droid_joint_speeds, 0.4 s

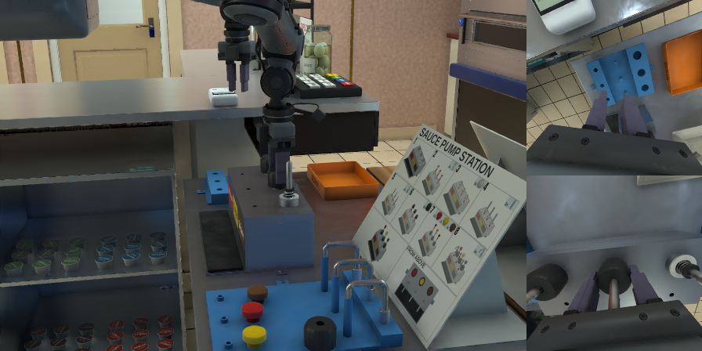R joints 79 6 -109 79 -68 -7 -21, 454 -6 144, 0 0 -100, 6 -100 0, 51. L joints 113 65 -129 112 -69 2 14, 416 384 276, 0 0 -100, 86 -51 0, 26. Torso joints 580. Base. Camera 217 -1286 561, 15 94 -31, 99 -16 -2

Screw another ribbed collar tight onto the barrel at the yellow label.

[-0.14, 0.05, 0.23, -0.04, -0.16, -0.14, 1.94, 0.52, 0.01, 0.00, 0.00, 0.00, -0.01, 0.00, 0.00, 0.73, -0.004, 0.000, 0.000, 0.000]
